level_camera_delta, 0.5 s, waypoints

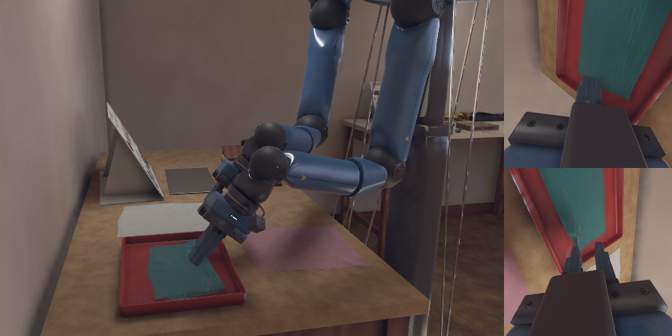R -96 367 1043, -63 76 -15, -74 -64 -18, 24. L -103 388 855, -62 77 -15, 74 64 21, 0. Base. Camera 460, 0 24 97, 100 -1 0

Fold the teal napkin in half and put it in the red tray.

R500500500500500500500 L472505488524443485536 B500500500
